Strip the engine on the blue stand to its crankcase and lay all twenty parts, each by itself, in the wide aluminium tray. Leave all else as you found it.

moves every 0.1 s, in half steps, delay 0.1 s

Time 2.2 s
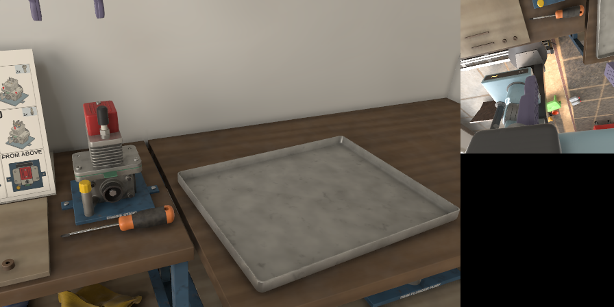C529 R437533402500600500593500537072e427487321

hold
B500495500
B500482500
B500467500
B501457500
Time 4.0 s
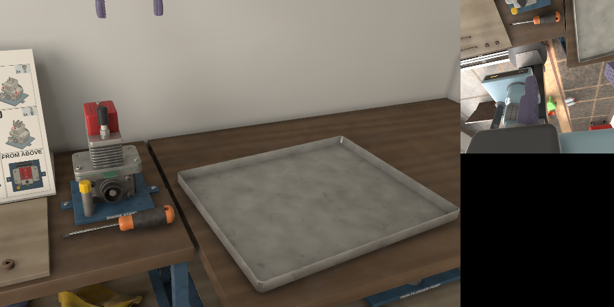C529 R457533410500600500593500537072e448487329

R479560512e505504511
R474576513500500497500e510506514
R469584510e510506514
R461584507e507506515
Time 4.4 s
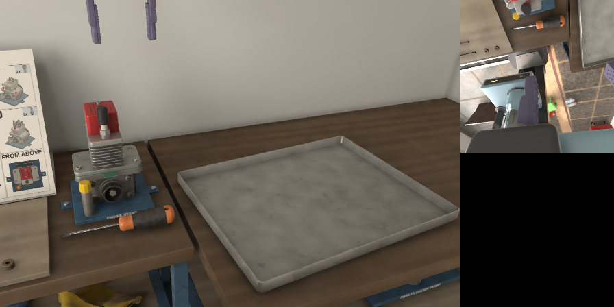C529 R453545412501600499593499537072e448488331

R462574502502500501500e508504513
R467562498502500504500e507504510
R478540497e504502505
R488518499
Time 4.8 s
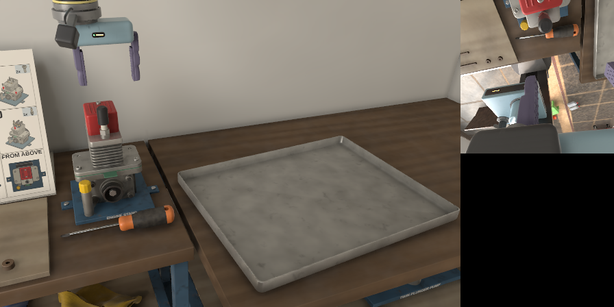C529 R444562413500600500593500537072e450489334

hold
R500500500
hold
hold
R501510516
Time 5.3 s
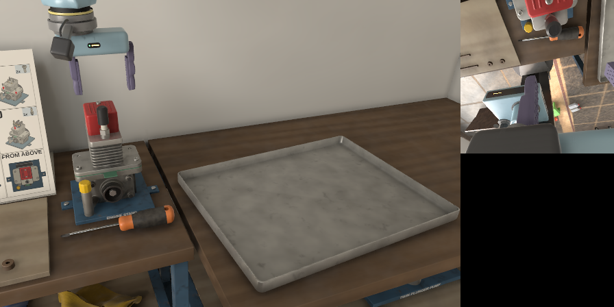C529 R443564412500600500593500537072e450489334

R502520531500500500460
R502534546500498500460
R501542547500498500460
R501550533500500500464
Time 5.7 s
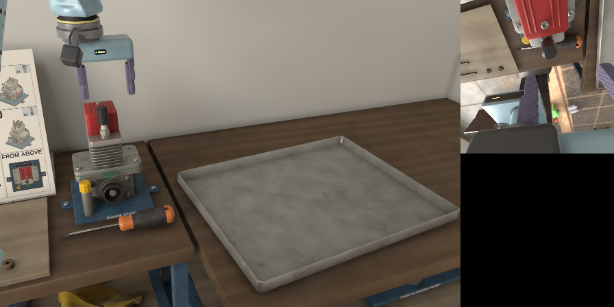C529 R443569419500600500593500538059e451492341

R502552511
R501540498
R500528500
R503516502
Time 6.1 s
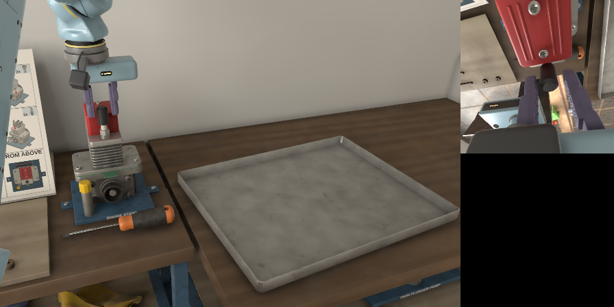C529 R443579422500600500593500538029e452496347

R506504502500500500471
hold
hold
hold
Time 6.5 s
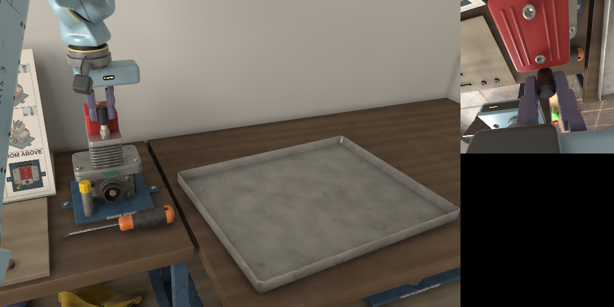C529 R444580423500600500593500538019e452496348

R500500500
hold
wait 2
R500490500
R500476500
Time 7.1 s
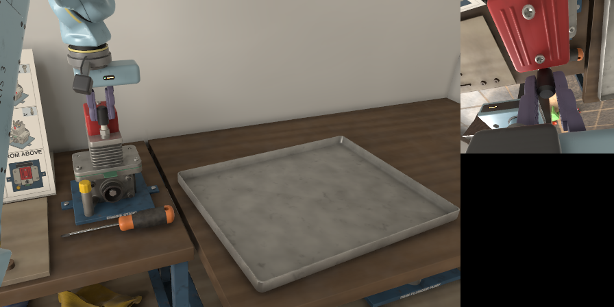C529 R444580423500600500593500538018e452496348

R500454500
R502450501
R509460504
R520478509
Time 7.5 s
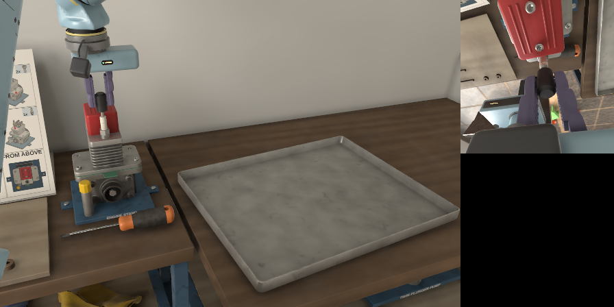C529 R444572423500600500593500538019e452495345

R548502522500498500500
R572522534
R589538541500498500500
R596548544500496500500
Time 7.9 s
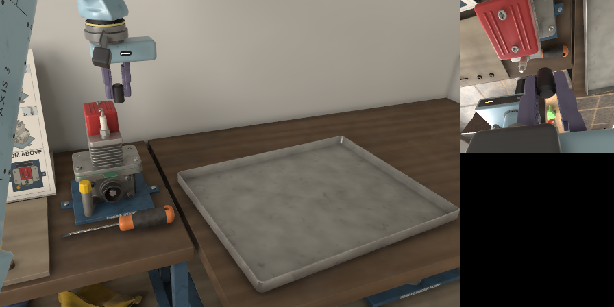C529 R454571427500600500592500538018e455497349

R595552543
R593556542501496498500e555548547
R590562542501496498500
R589564541500496500500
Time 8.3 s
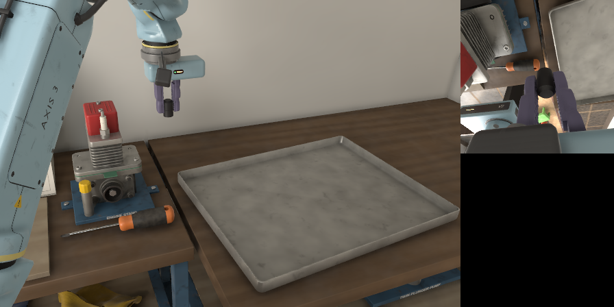C529 R477584438500600500591500541018e469509362

R587570540500496500500
R584574538503496500500
R578580536503496500500
R567586533
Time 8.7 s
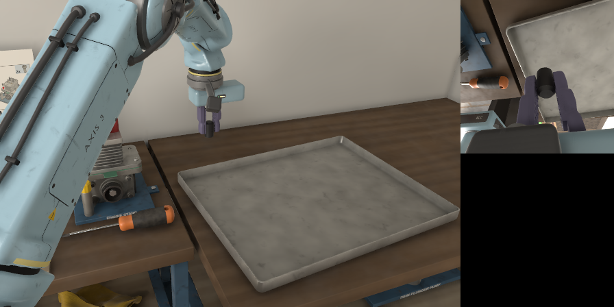C529 R493597445500600500590500544018e477520369

R550592523500498500500
R533590516
R514570508501498498500
R505546503
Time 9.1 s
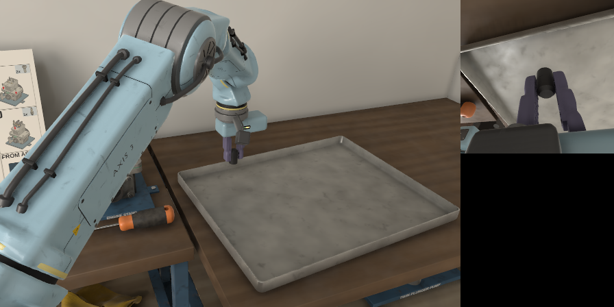C529 R505619451500600500589500545018e484538378

R500520500
hold
hold
hold
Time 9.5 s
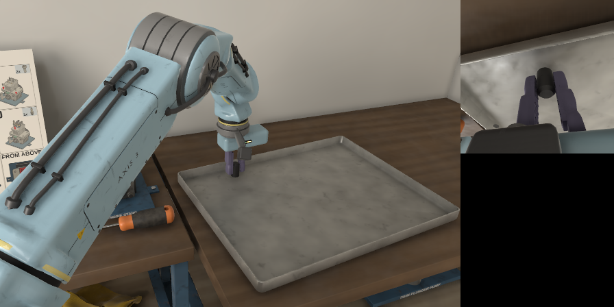C529 R505623451500600500589500546018e485539379

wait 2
R500502500
R500504500
R500506500
R500506500
R500506500
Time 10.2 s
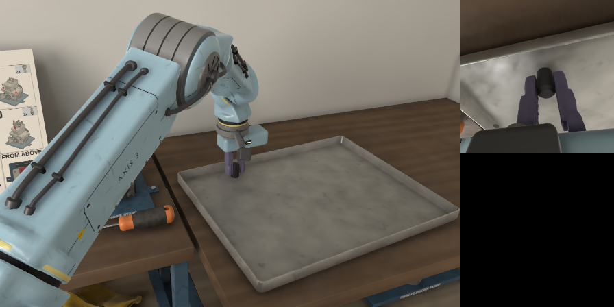C529 R505623451500600500589500546018e485539379

R500504500
R500504500
R500506500
R500500500
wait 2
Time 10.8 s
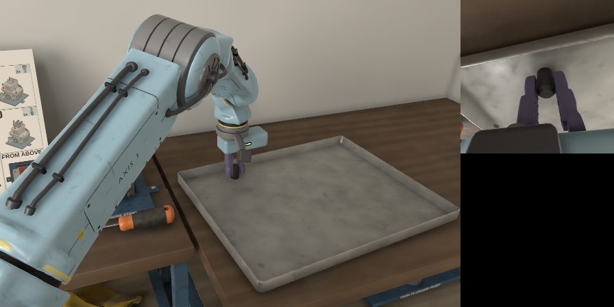C529 R505624451500600500589500546018e485540379

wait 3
R498500499500500500510
R498500499500500500507
hold
hold
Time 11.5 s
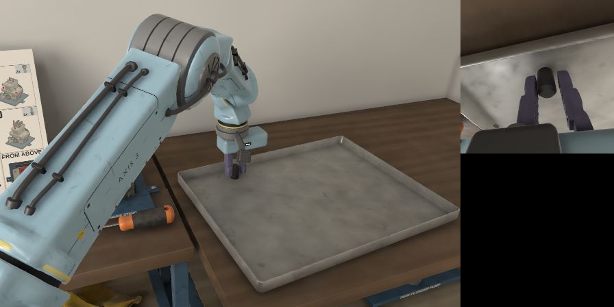C529 R505624451500600500589500546026e485539379

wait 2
R500488500
R497470500500504500500
R496440499500518500500
R496414499500536500500
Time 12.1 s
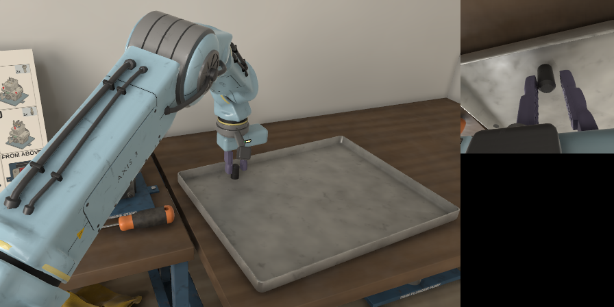C529 R505621451500600500589500545025e484538378

R492400497500558500500
R486398495500576500491
R479404492500586500500
R474414491500588500500
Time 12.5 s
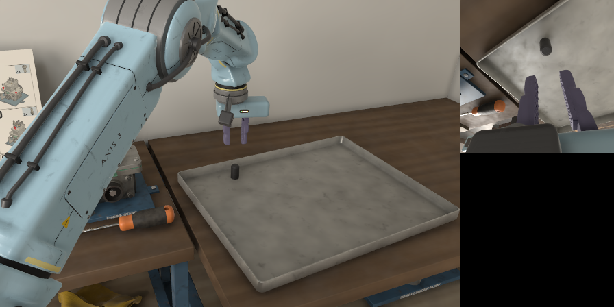C529 R503601450500600500600500506023e478528375

R470424491499586502500
R464428489499588502500
R458434487500588500500
R452440485500588500500
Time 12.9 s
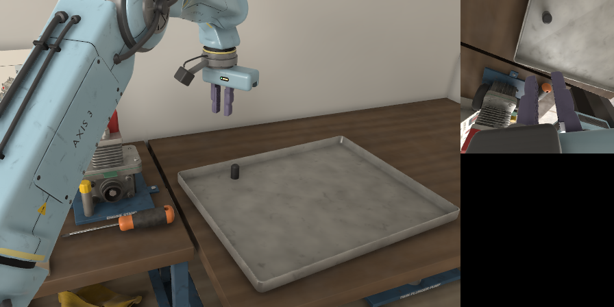C529 R497584448500600500583500444016e469520372

R448448483500588500500
R444452482499588502500
R439460479499586502500
R435466478500588500500
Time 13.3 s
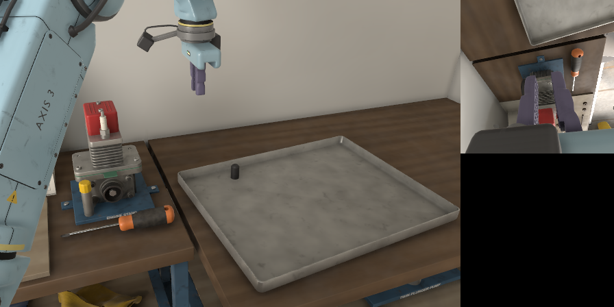C529 R485572444500600500531500405016e458512368

R430472477500590500500e451470472
R427480478500590500500
R424488476499588502500
R416494472499586502500
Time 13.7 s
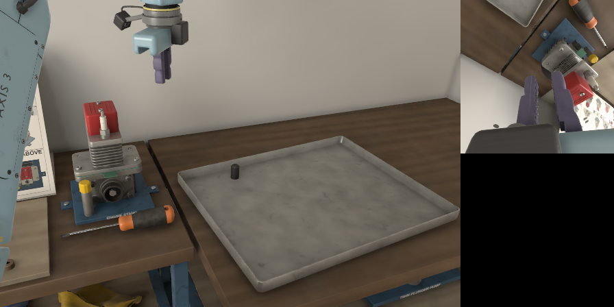C529 R471566439500600500466500406016e447505362

R415506471500586500500
R415518471500584500500
R429534476500570500500
R448544483500556500500
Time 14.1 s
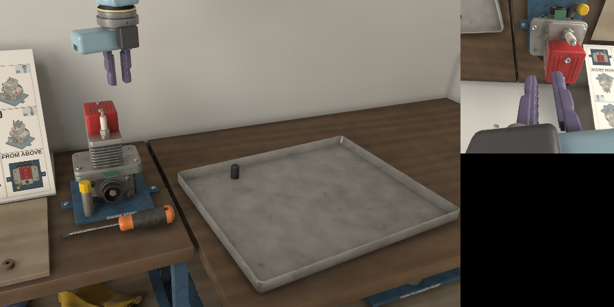C529 R452567433500600500417500445016e434501355

R471546492500532500500
R491538499500510500500
R500522500
R500508500
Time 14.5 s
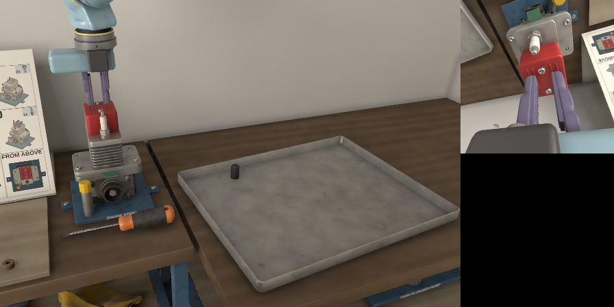C529 R445577431501600500405500469016e428502355

hold
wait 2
R501502498
R501504498500502503500
R501504498
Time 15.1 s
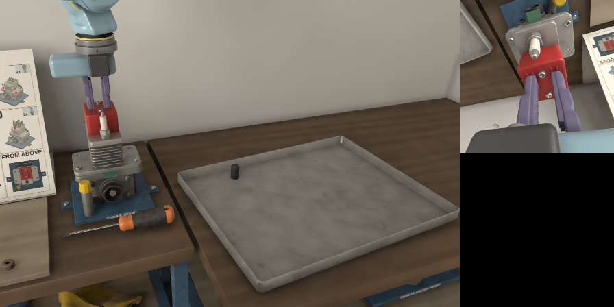C529 R445577431500600500405500468016e428502355

R502504501500500500500
R500504500
R500504500
R500502500
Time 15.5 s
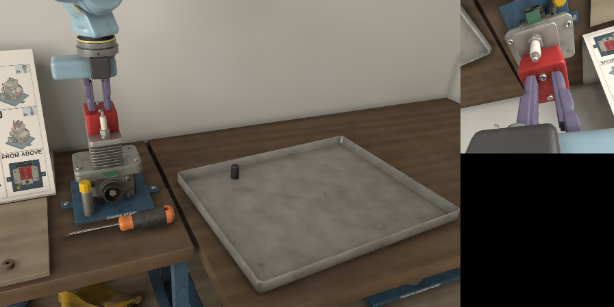C529 R445579431499600500405499469016e428502355

R500504500
R500504500
R500504500
R500504500
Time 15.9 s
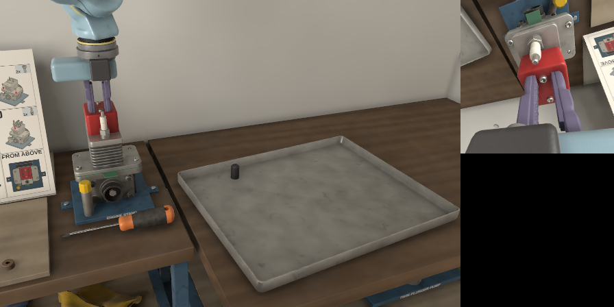C529 R445579431500600500405499469016e428502355

R500500500
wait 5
R497500500
R494500498500500500484
hold
hold
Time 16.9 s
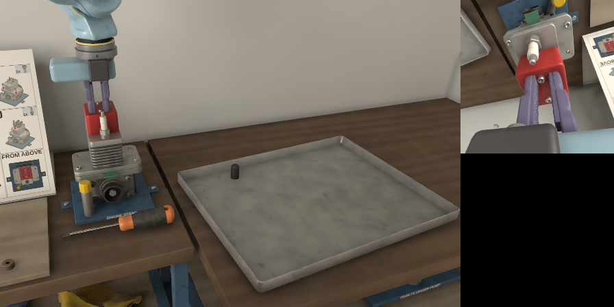C529 R445579431500600500405500469009e428502355

hold
hold
hold
R500500500500492500500
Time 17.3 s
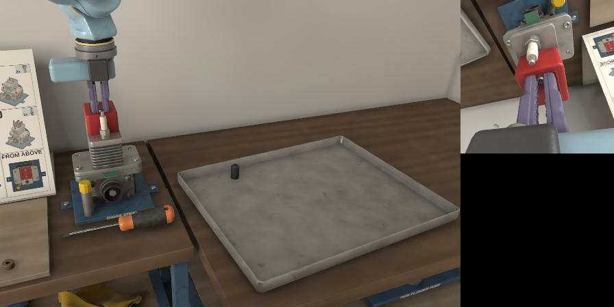C529 R445579431500600500405500469008e428502355

R499500502500452500500
R499500502500408500500
R498500503500386500500
R496500502500386500500
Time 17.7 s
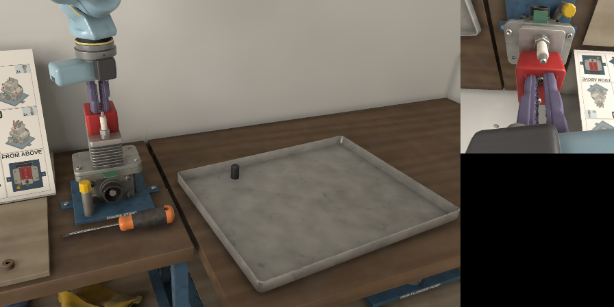C529 R444579431500600500429499430008e431501355

R497500500500388500500
R497500500501390498500
R497500500501390498500
R497500500500388500500
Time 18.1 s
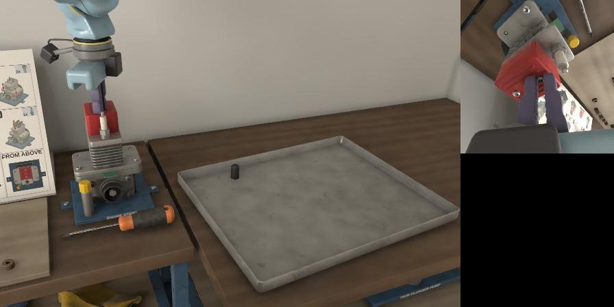C529 R444579431500600500505500400008e437500354

R497500500500388500500
R498502499502390501500
R498502499502390501500
R498502499500390500500
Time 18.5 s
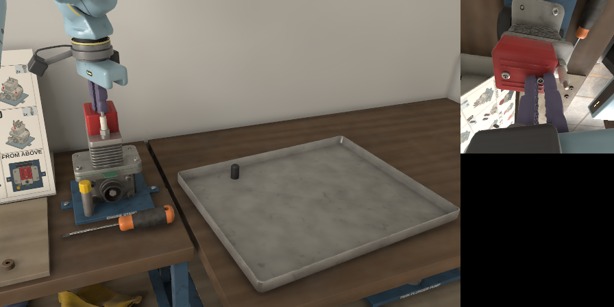C529 R443579431499600500577500436008e442500354

R498502499501390498500
R500502497503388500500
R501502498502388501500e531500498
R501502498500390500500
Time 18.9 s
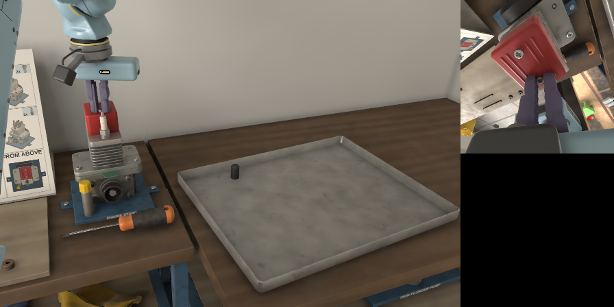C529 R443579430500600500599500514008e447499353

R501502498500390500500
R501502498500390500500
R501502498502388501500
R503502500502390501500
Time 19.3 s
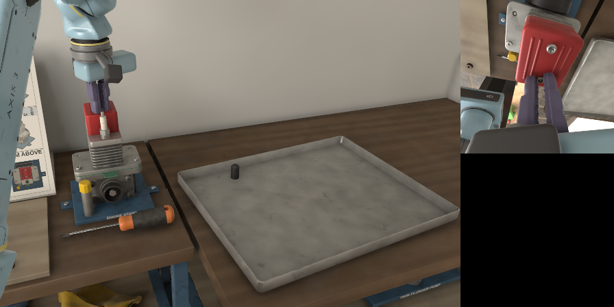C529 R443579429500600500557500582008e453500353

R502504501500394500500
R502504501500394500500
R502504501499396502500e532508503
R502504501499394502500
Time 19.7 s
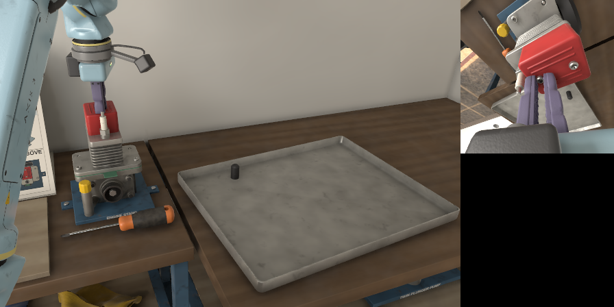C529 R444579429500600500481500598008e458501353

R502504501499396502500
R500504500499426502500
R500504500499468502500
hold
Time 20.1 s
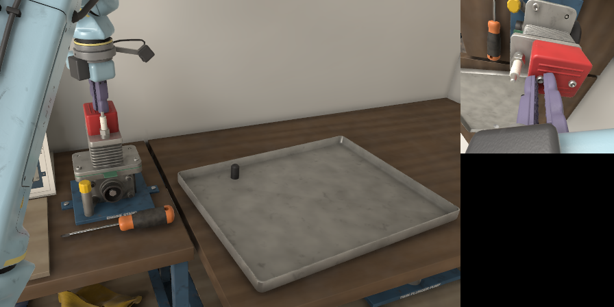C529 R445579430500600500427500569008e463502354

R498504499500500500500
hold
R500500500500500500500
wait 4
R500500500500500500510
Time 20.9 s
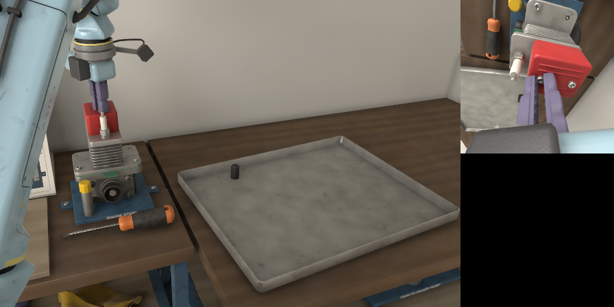C529 R445579430500600500426500568008e464502354

R500500500500500500508
hold
hold
R498500499500524500500
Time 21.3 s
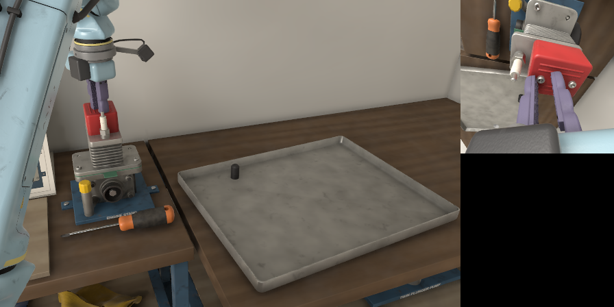C529 R445579430500600500426500568016e464502354

R498502496499566502500
R496504495499596502500
R496502495500606500500
R497502498501606498500
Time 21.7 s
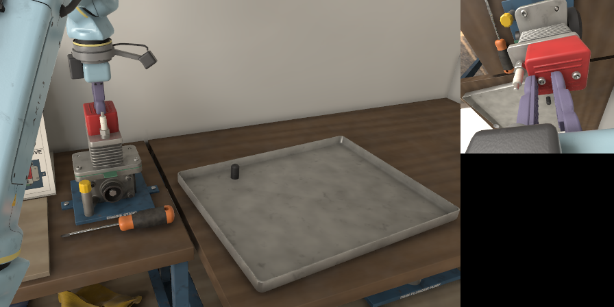C529 R444579429499600500469500595016e461501354

R496502499500606500500
R493502500499604502500
R493502503498608499500
R493502503498610499500
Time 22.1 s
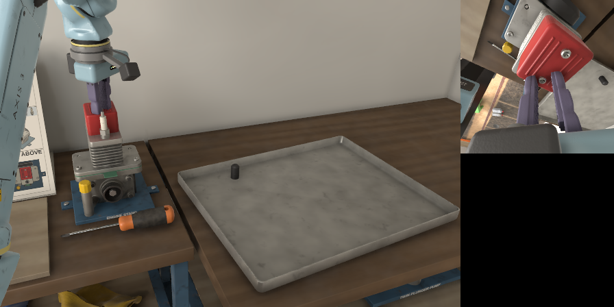C529 R443579429499600500546500589016e455499353

R497502505500612500500
R498502506500610500500
R498502506500612500500
R498502506499612502500
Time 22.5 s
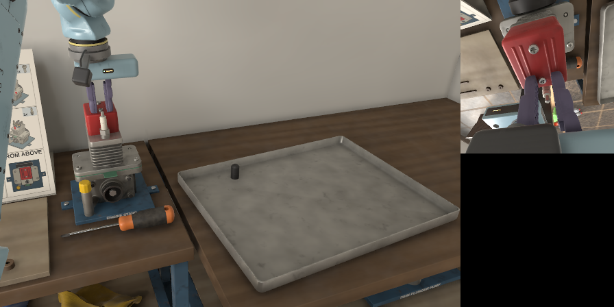C529 R442579430500600500597500526016e449499353

R500500507499610502500e484504506
R500502507500610500500
R502500504500610500500
R502500504499612502500
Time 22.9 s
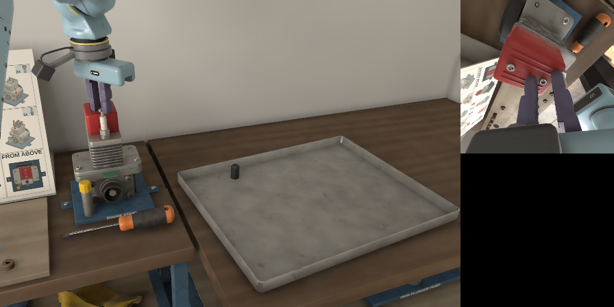C529 R442579431500600501584500446016e444500354

R507500505499612502500
R507500505499610502500
R506500502500612500500
R506500499498614499500
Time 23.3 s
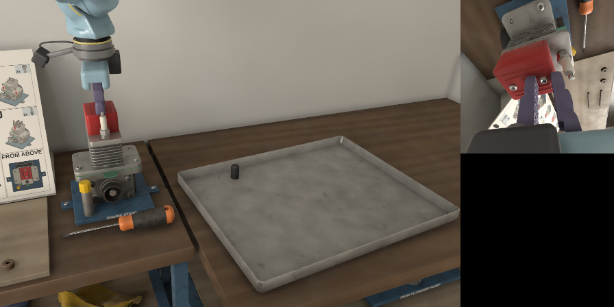C529 R444579432499600500517500401016e439500355

R507500497499614502500
R507500497500614500500
R505500496500618500500
R502500497500616500500
